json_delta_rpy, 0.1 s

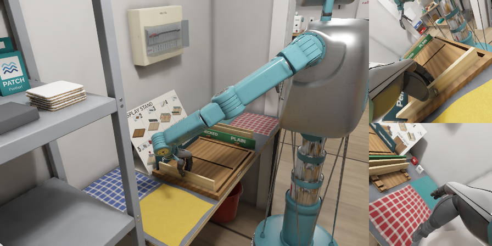R 342 -276 213, 0 0 -100, 97 24 0, 96, tips 15 -12 123, 21 106 124, 4 106 125. L 372 487 67, 0 -6 -100, -5 100 -6, 14, tips 15 -33 124, 21 -61 125, 4 -62 125. Base. Camera -235 1237 742, 57 -71 -42, -79 -61 -4

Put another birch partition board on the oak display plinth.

{"left": {"position": {"x": -0.1, "y": 0.0, "z": 0.9}, "grip": 0.15, "thumb": {"thumb_x": 0.5, "thumb_y": 1.5, "thumb_z": 0.0}}}
